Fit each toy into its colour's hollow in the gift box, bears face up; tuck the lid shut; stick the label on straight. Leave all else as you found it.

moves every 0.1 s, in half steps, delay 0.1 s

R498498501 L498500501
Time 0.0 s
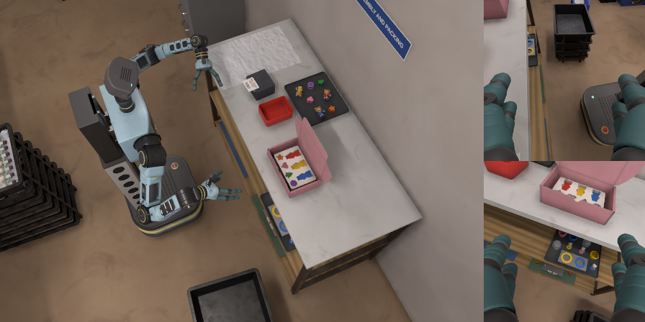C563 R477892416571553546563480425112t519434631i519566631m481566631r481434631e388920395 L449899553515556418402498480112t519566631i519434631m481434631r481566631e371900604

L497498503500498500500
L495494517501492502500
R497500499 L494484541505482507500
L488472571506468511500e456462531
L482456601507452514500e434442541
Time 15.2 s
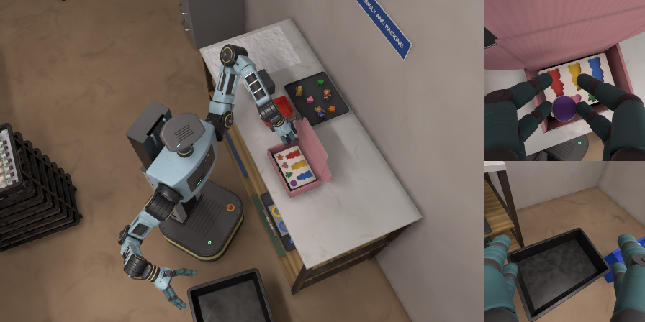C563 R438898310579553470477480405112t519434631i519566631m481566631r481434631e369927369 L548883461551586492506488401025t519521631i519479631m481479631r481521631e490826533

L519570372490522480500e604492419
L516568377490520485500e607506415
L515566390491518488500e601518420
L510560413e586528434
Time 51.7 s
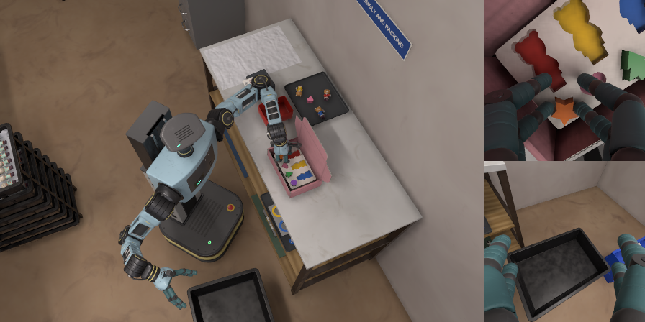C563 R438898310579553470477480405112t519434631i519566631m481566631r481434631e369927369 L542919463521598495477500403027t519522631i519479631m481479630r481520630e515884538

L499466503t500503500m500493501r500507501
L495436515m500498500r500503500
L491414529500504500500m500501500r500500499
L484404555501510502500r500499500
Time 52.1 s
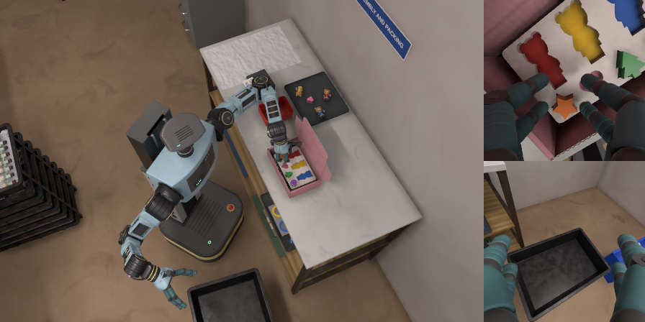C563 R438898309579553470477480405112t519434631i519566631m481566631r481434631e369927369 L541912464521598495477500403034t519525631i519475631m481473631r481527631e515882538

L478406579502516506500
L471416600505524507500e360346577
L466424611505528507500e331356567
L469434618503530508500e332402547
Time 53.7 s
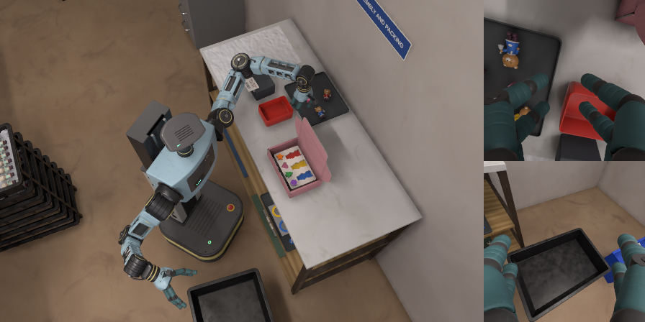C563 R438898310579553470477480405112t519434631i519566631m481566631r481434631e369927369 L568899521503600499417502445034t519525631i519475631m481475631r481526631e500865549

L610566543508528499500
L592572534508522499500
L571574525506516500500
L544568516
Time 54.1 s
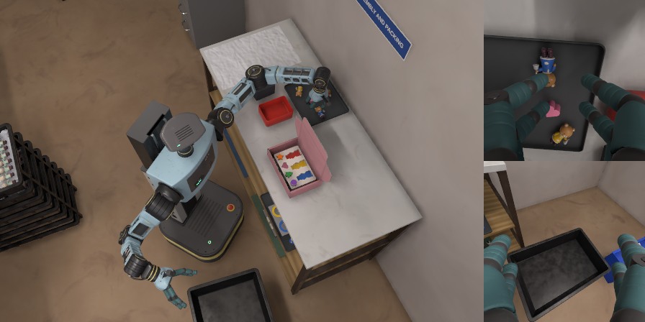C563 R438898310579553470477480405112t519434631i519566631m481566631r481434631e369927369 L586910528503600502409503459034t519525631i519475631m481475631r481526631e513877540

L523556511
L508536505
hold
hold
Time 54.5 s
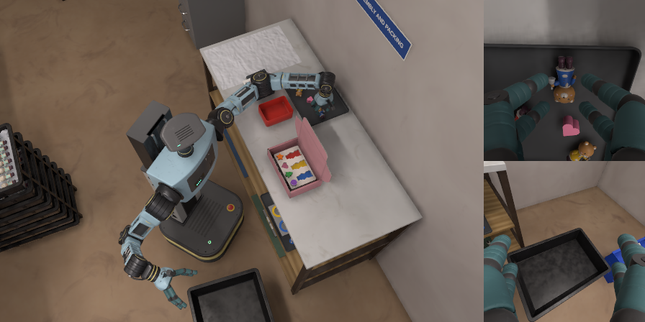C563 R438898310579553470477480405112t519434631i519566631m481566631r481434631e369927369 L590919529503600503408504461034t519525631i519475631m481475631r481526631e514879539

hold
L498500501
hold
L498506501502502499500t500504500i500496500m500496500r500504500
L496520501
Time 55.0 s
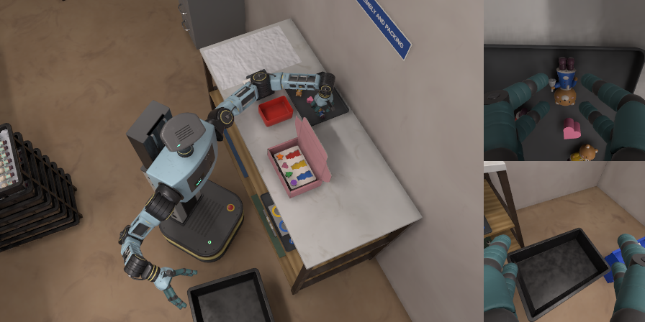C563 R438898310579553470477480405112t519434631i519566631m481566631r481434631e369927369 L590920529503600504408504461035t519526631i519475631m481474631r481526631e514879539

L496532501501504497500r500503500
L496538501
L498530501
L498518501500500500500
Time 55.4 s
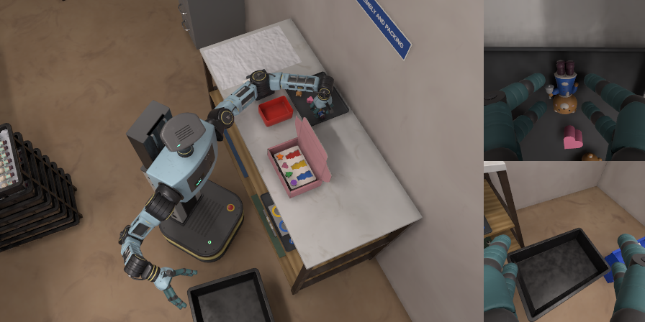C563 R438898310579553470477480405112t519434631i519566631m481566631r481434631e369927369 L590925530504600504407506463042t519529631i519471631m481471631r481529631e513879540

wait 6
L497498499
hold
hold
L497498499
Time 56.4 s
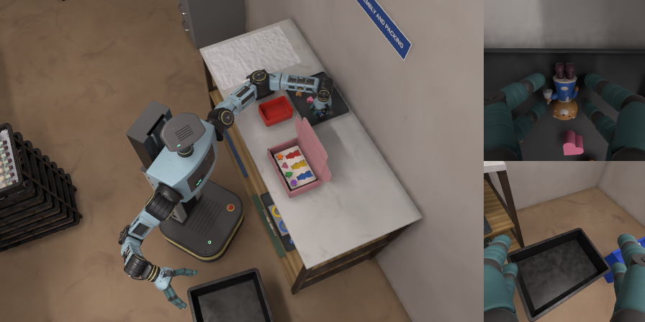C563 R438898310579553470477480405112t519434631i519566631m481566631r481434631e369927369 L590927529504600504407505463042t519529631i519471631m481471631r481529631e513879540

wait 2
Lt500488500i500512500m500512500r500488500
hold
Lt500497499i500504499m500504499r500496499
Lt500496498i500509497m500510497r500490497
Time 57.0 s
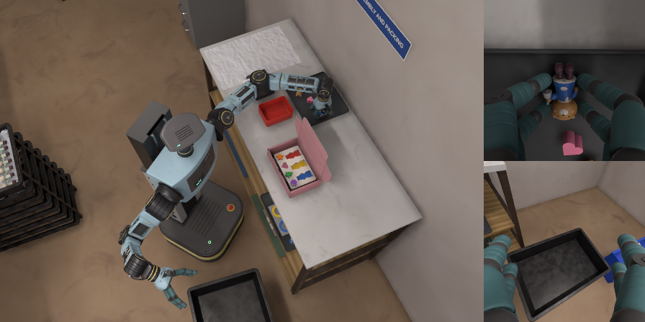C563 R438898310579553470477480405112t519434631i519566631m481566631r481434631e369927369 L590926529504600504407505463024t519520631i519480631m481477632r481522632e513879540

Lt500491496i500515494m500518493r500482493
Lt500487496i500519493m500522492r500478492
Lt500489496r500479492
hold
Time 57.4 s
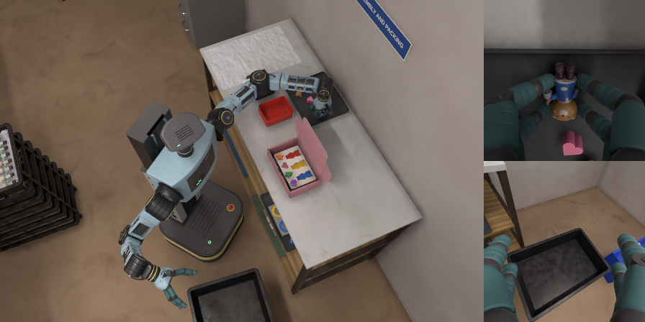C563 R438898310579553470477480405112t519434631i519566631m481566631r481434631e369927369 L590927529504600504407505463019t519519630i519483630m481478631r481521631e513879540

L497488499i500515494m500522492
L497470499
L488444496500492500500
L469420490500480500500
L442412481500460500500
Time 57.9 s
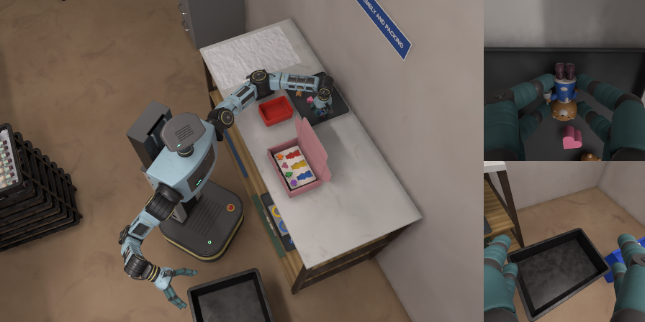C563 R438898310579553470477480405112t519434631i519566631m481566631r481434631e369927369 L589921529504600504408505461019t519518630i519483630m481478631r481521631e512877541

L415424472500440500500
L398448465500422500500
L392470463498414501500e423430539
L397486464499410503500e429438528
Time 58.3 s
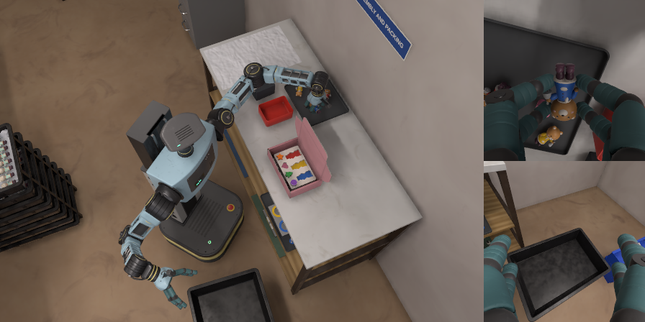C563 R438898310579553470477480405112t519434631i519566631m481566631r481434631e369927369 L576910525503600506427507432019t519518630i519483630m481478631r481521631e502866547

L402492466497410503500e436450522
L407494468499408503500
L412492471498408501500
L415492472498408501500
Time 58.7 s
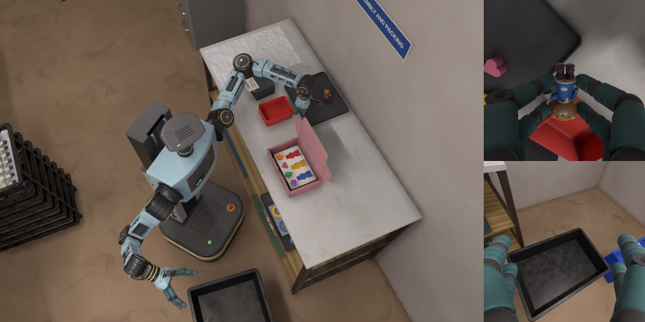C563 R438898310579553470477480405112t519434631i519566631m481566631r481434631e369926369 L560908519500600506469506405019t519518630i519483630m481478631r481521631e491858551

L419492472498410501500
L423492471499410503500
L424494468499410503500
L428494467499408503500
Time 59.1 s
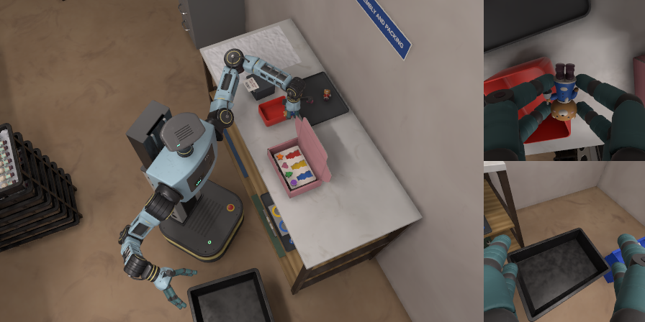C563 R438898310579553470477480405112t519434631i519566631m481566631r481434631e369926369 L547907515498600505520506402019t519518630i519483630m481478631r481521631e483852552

L430494462498408501500
L437492457498408501500
L443492451498410501500
L452494445498410501500
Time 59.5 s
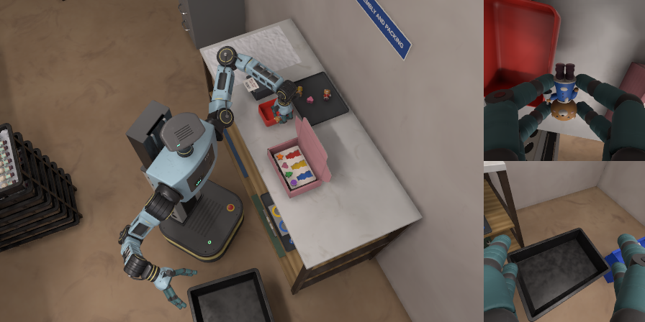C563 R438898310579553470477480405112t519434631i519566631m481566631r481434631e369926369 L536906508496600503566505425019t519518630i519483630m481478631r481521631e476847551

L463494439498410501500
L475496432498410501500e520488490
L487496430499410503500
L501498427499410503500
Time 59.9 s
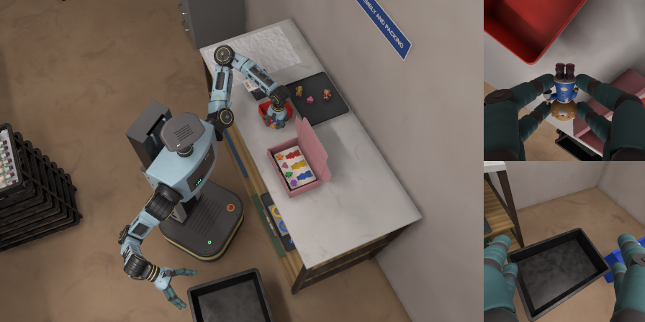C563 R438898310579553470477480405112t519434631i519566631m481566631r481434631e369927369 L530905498495600500594505467019t519518630i519483630m481478631r481521631e478844549

L512498427498410501500
L522498428498410501500
L528498432497410499500
L534498432497410499500
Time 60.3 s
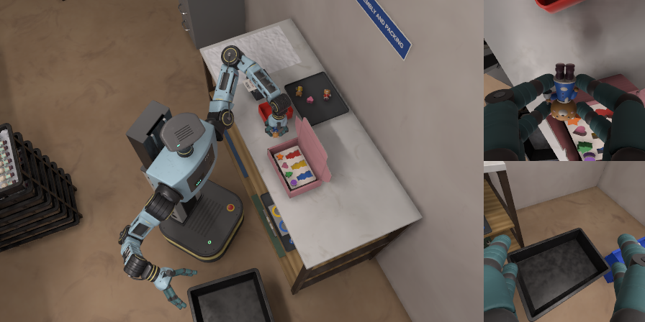C563 R438898310579553470477480405112t519434631i519566631m481566631r481434631e369927369 L532904486495600498598505518019t519518630i519483630m481478631r481521631e488843546

L540500434497410499500
L543500433498410501500
L548500433498410501500
L549500431497410499500
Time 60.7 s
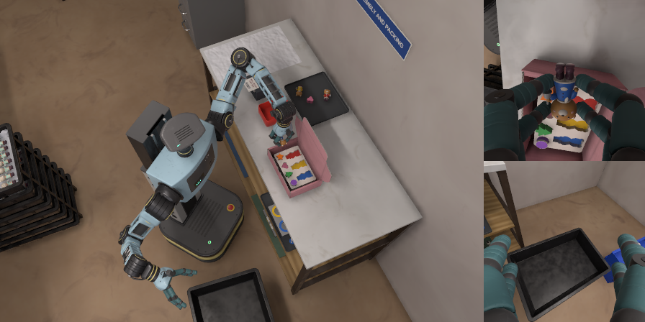C563 R438898310579553470477480405112t519434631i519566631m481566631r481434631e369927369 L538904475497600496576505564019t519518630i519483630m481478631r481521631e499838539

L550500428499410498500
L551498426499410498500
L554498422499410498500e544458411
L559500416497410497500e550478415
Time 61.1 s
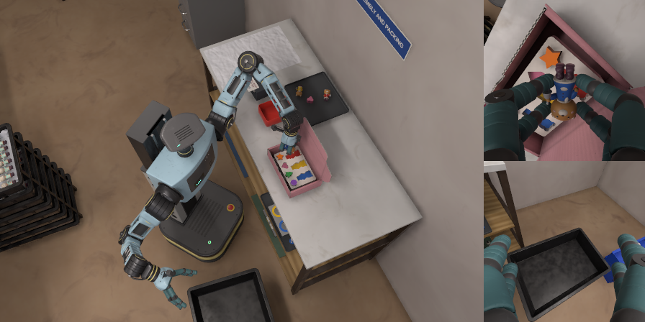C563 R438898310579553470477480405112t519434631i519566631m481566631r481434631e369927369 L547904463499600496534504594019t519518630i519483630m481478631r481521631e506829524

L564500412497410497500e555492413
L564504412497414499500e560502414
L562510413499424498500e561514416
L551522426499440498500e553522429
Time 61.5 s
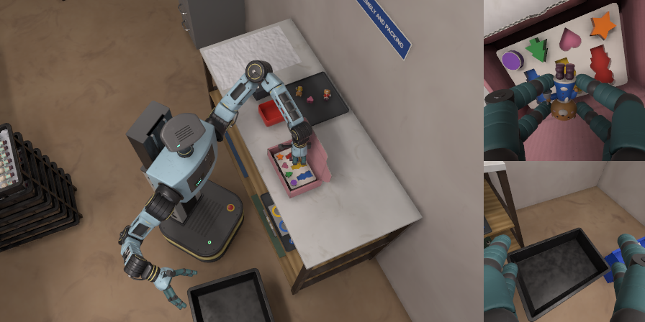C563 R438898309579553470477480405112t519434631i519566631m481566631r481434631e369927369 L557904449502600496484504599019t519518630i519483630m481478631r481521631e515828509

L537532446499460496500e537518444
L523530470497478497500e520508461
L512520487
hold
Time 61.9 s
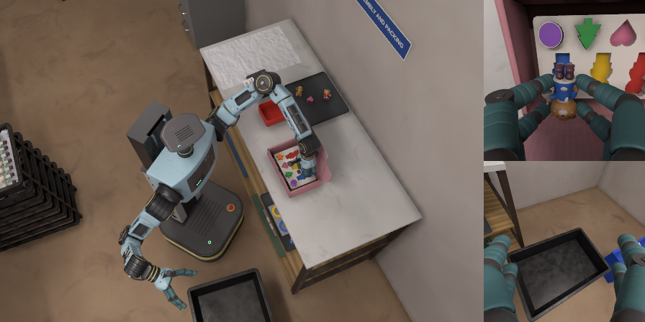C563 R438898309579553470477480405112t519434631i519566631m481566631r481434631e369927369 L563909440503600497462504592019t519518630i519483630m481478631r481521631e520830501

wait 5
L499500503
hold
hold
L498510505500498500500
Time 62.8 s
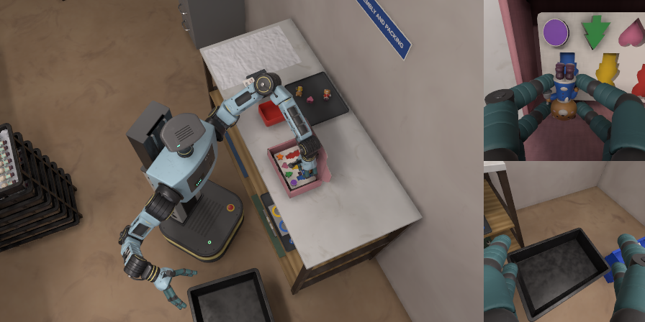C563 R438898309579553470477480405112t519434631i519566631m481566631r481434631e369927369 L563910439504600496462505592019t519518630i519483630m481478631r481521631e520830501

L498522505e500496489
L498536505500496500500e502498482
L500544504e504500482
L500540504
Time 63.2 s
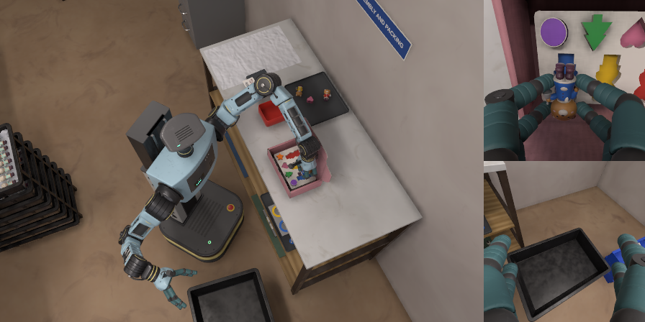C563 R438898309579553470477480405112t519434631i519566631m481566631r481434631e369927369 L563914440504600496461505592019t519518630i519483630m481478631r481521631e520830499

L500530504
L499516503
hold
Lt500491497m500522491r500479492
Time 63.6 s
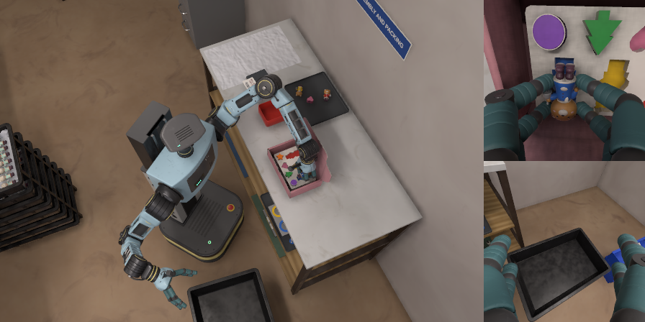C563 R438898309579553470477480405112t519434631i519566631m481566631r481434631e369927369 L564919440504600496460505592019t519518630i519483630m481478631r481521631e521831499

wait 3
Lt500492497i500513495m500520492r500481492
L500500500t500494499i500510497m500517494r500484495
L500502500t500496499i500508498m500515495r500487495
Lt500497499i500506498m500513495r500488496
L499502503t500497499i500505498m500512496r500489496
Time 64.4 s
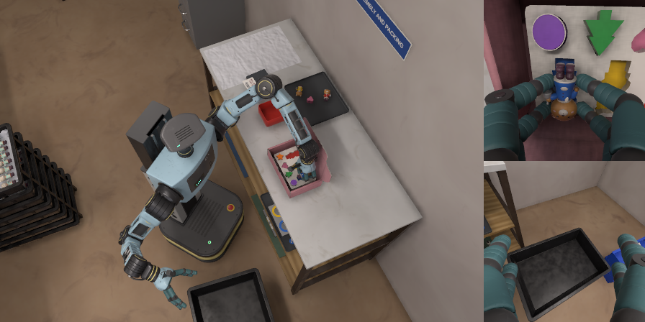C563 R438898309579553470477480405112t519434631i519566631m481566631r481434631e369927369 L564919440504600496460505592021t519519630i519483630m481478631r481521631e521831498

Li500504499m500511497r500490497
Lt500497500i500503499m500510497
Lt500498500r500491497
hold
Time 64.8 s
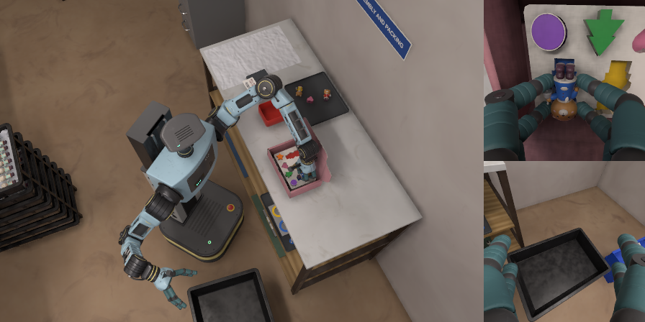C563 R438898309579553470477480405112t519434631i519566631m481566631r481434631e369927369 L564920440504600496460505592022t519520631i519482630m481478631r481521631e521831498

Lm500509497
Li500503499
Lt500498499i500502499m500507498r500494498
L498498501t500499500i500501500m500503500r500498500
Lt500501500i500499500m500499500r500501500
L498496501t500504500i500497500m500497500r500503500
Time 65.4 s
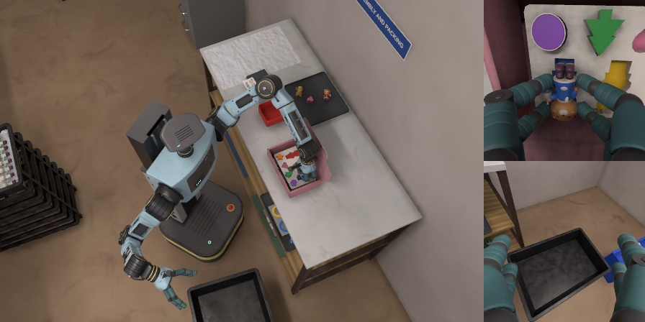C563 R438898309579553470477480405112t519434631i519566631m481566631r481434631e369927369 L564919440504600496460505592023t519520631i519481630m481477631r481522631e521831498

Lt500505500i500495500m500495500r500505500
Lt500508500i500491500m500493500r500508500
Lm500496500r500505500
hold
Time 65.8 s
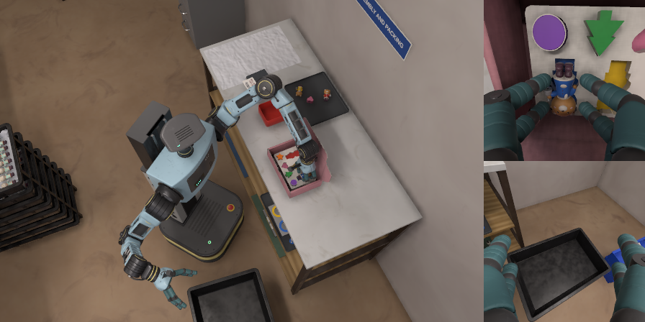C563 R438898309579553470477480405112t519434631i519566631m481566631r481434631e369927369 L563919440504600496460505592035t519527631i519475630m481472631r481528631e521831498

hold
hold
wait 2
L498480501i500499500
L495458504
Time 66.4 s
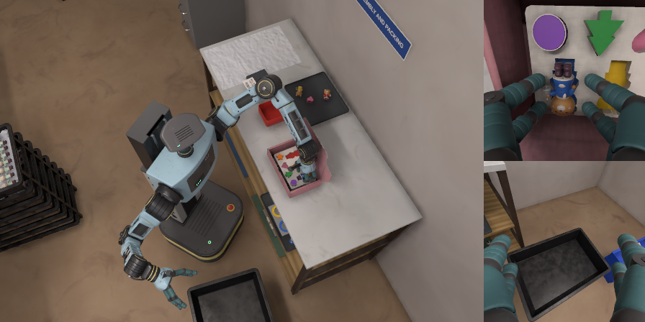C563 R438898309579553470477480405112t519434631i519566631m481566631r481434631e369927369 L563919440504600496460505592041t519529631i519472630m481471631r481529631e521831498

L487428516
L473412538500502500500e463476554
L455418568500510500500e455488591
L437442596501524502500e448506619
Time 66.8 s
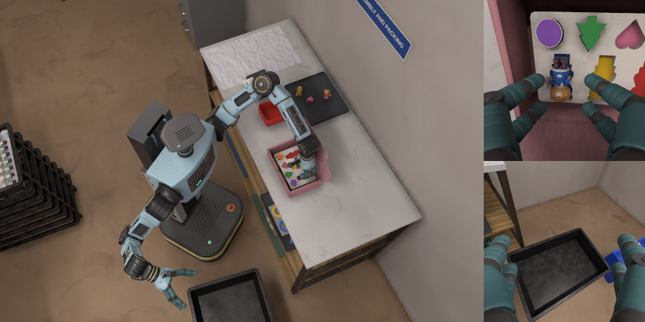C563 R438898309579553470477480405112t519434631i519566631m481566631r481434631e369927369 L561908443504600496461506592042t519529631i519471630m481471631r481529631e515827507

L425468615501544502500e444530638
L421486621501560504500e442556643
L420496619502576506500e444580638
L425502613502584506500e446598625
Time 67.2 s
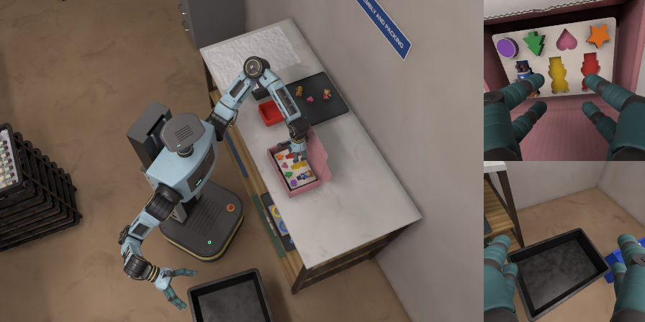C563 R438898310579553470477480405112t519434631i519566631m481566631r481434631e369927369 L550902462503600494484506599042t519529631i519471630m481471631r481529631e506835531

L434504610505590507500e447602605
L441504607505592507500e439578578
L453504609507594508500
L463504614508592510500
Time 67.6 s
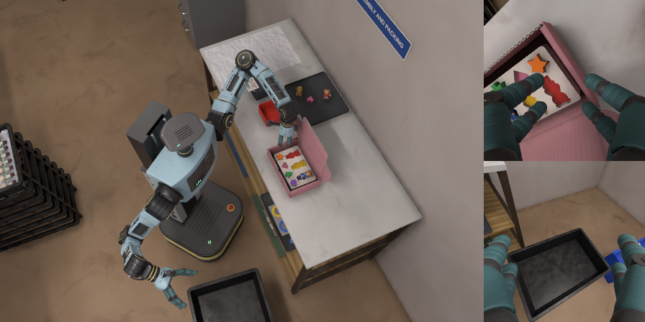C563 R438898310579553470477480405112t519434631i519566631m481566631r481434631e369927369 L539902480498600495533506594042t519529631i519471630m481471631r481529631e495848546

L477506622510592511500
L490508629515590512500
L509510635517588511500
L525510638521586511500
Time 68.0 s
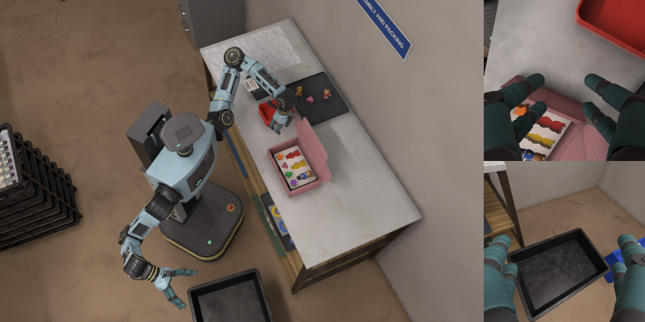C563 R438898310579553470477480405112t519434631i519566631m481566631r481434631e369927369 L536903500492600503576504565042t519529631i519471630m481471631r481529631e483847550

L542510636525582510500
L556510633529580509500
L565512629533578503500
L571512627534580500500
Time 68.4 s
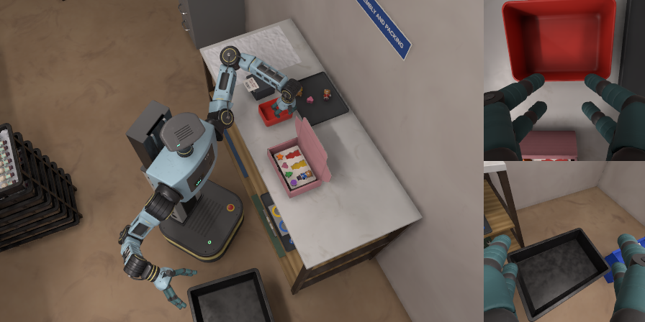C563 R438898310579553470477480405112t519434631i519566631m481566631r481434631e369927369 L544905522492598519597503525042t519529631i519471630m481471631r481529631e482847550

L571512623537582495500
L567512618536584493500
L563512613533586490500
L561514607529586487500
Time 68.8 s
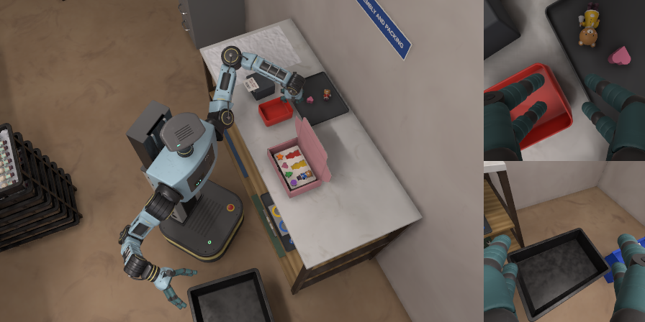C563 R438898310579553470477480405112t519434631i519566631m481566631r481434631e369927369 L556907543507592538598501479042t519529631i519471630m481471631r481529631e481846549

L554524599525580487500e458504507
L546534585519570487500
L533544560512548491500
L520546537506526493500
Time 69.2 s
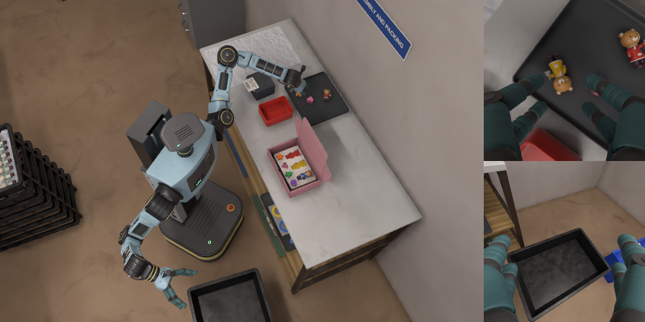C563 R438898310579553470477480405112t519434631i519566631m481566631r481434631e369927368 L565912558530586540580500440042t519529631i519471630m481471631r481529631e476847551

L509534518
hold
hold
hold
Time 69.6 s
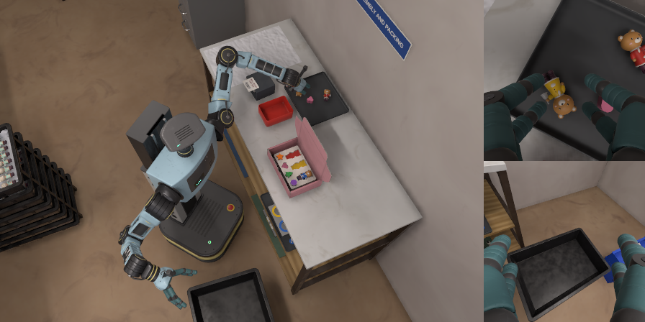C563 R438898310579553470477480405112t519434631i519566631m481566631r481434631e369927369 L567917562535585539575500434042t519529631i519471630m481471631r481529631e476847551

hold
L500514500
L500526500
L500538500
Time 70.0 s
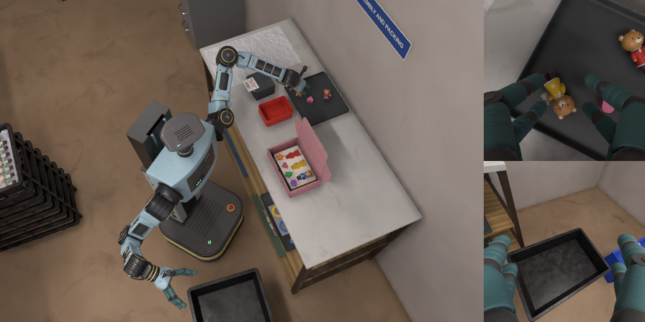C563 R438898310579553470477480405112t519434631i519566631m481566631r481434631e369927369 L567919562535585540575500434042t519529631i519471630m481471631r481529631e476848551

L498538501
L498528501
hold
hold
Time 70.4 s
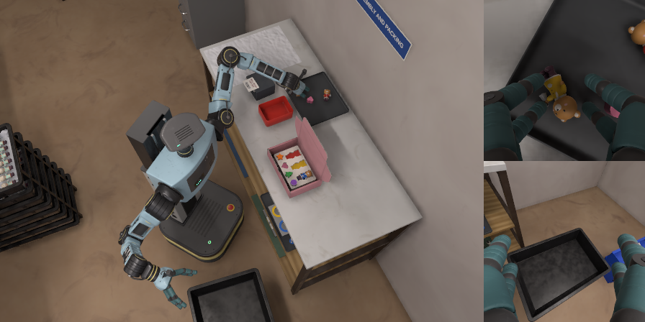C563 R438898310579553470477480405112t519434631i519566631m481566631r481434631e369927369 L567924562535585540575500434042t519529631i519471630m481471631r481529631e478849551

hold
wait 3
L501498497
hold
hold
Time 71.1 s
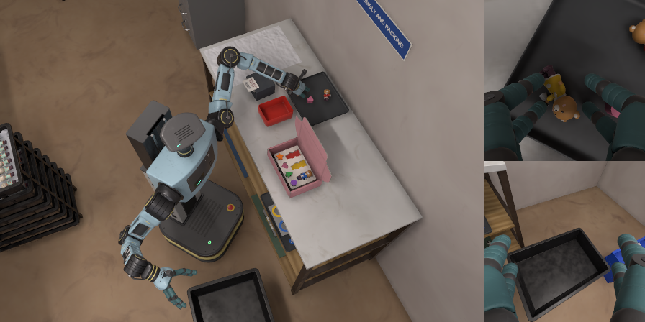C563 R438898310579553470477480405112t519434631i519566631m481566631r481434631e369927369 L567924562535585540575500434042t519529631i519471630m481471631r481529631e478849551

hold
hold
L497486499
L499472498
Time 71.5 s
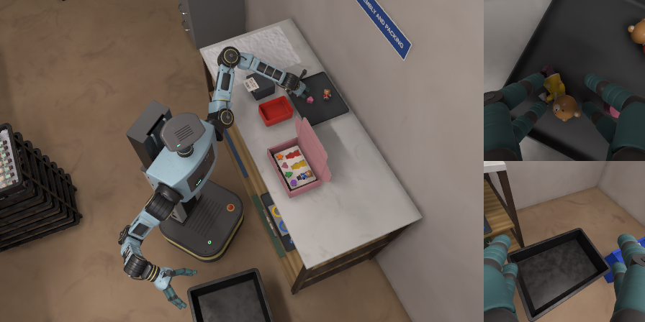C563 R438898310579553470477480405112t519434631i519566631m481566631r481434631e369927369 L567923562535585540575500434042t519529631i519471630m481471631r481529631e478849551

L500460500
L503460501
L503470501501498502500
hold
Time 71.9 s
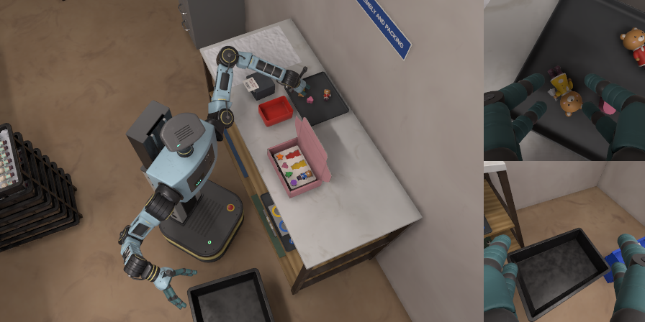C563 R438898310579553470477480405112t519434631i519566631m481566631r481434631e369927369 L568917562535585540575500434042t519529631i519471630m481471631r481529631e477847551

hold
hold
hold
hold
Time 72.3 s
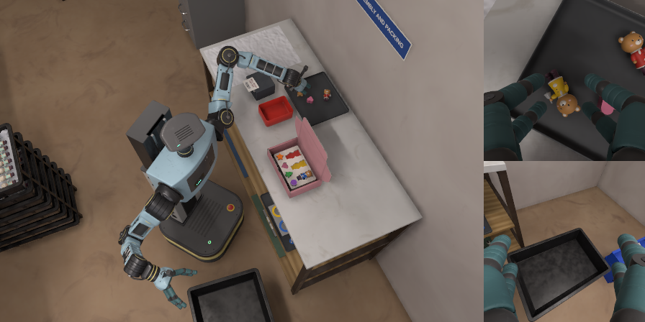C563 R438898310579553470477480405112t519434631i519566631m481566631r481434631e369927369 L568917562534585540576500435042t519529631i519471630m481471631r481529631e477847551

hold
hold
hold
hold
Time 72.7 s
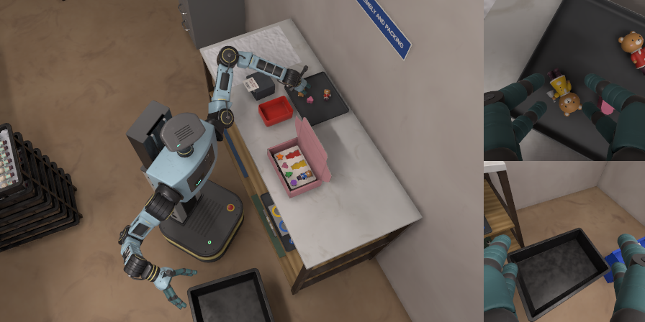C563 R438898310579553470477480405112t519434631i519566631m481566631r481434631e369927369 L568917562534585540576500435042t519529631i519471630m481471631r481529631e477847551

hold
L506506498
L514512497499500498500
L516522496
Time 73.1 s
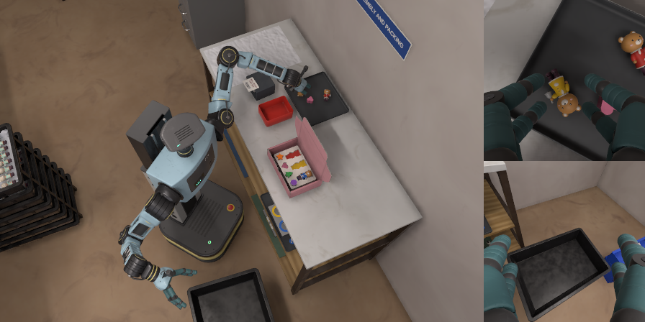C563 R438898310579553470477480405112t519434631i519566631m481566631r481434631e369927369 L569918562534585540576500435042t519529631i519471630m481471631r481529631e478848551

L512530498
L506532498
L501528497
L499518498
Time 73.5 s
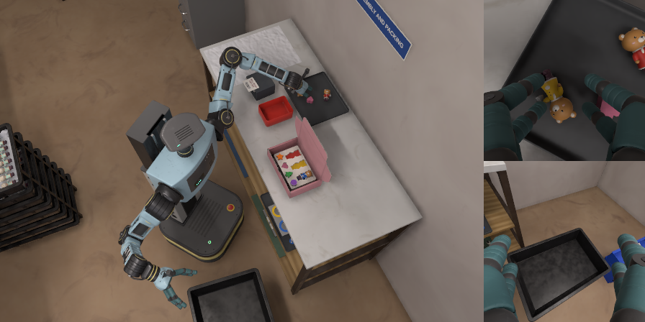C563 R438898310579553470477480405112t519434631i519566631m481566631r481434631e369927369 L570923561535585540576500435042t519529631i519471630m481471631r481529631e481849551

hold
hold
hold
L500486500
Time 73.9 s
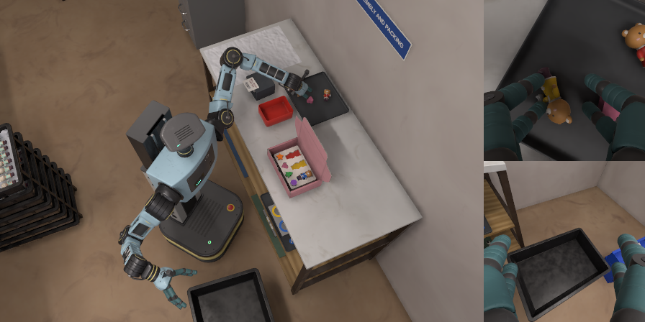C563 R438898310579553470477480405112t519434631i519566631m481566631r481434631e369927369 L570924561535585540576500435042t519529631i519471630m481471631r481529631e481850551

L500470500500498500500
L501456502496492506500
L501452502488484513500
L500464504476472522500e529520502
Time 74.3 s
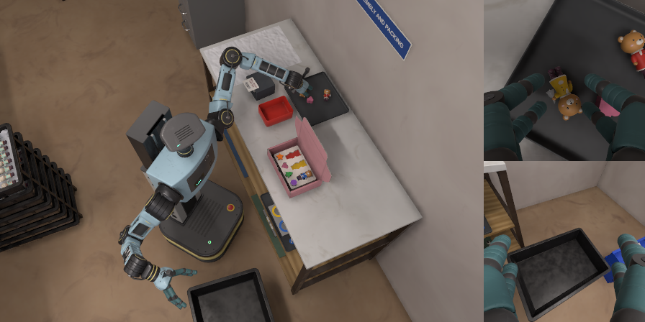C563 R438898310579553470477480405112t519434631i519566631m481566631r481434631e369927369 L570918562531587539578500438042t519529631i519471630m481471631r481529631e481849551

L500482506465462528500e546536502
L501500508457456529500
L499510509453454528500
L498514507454456526500
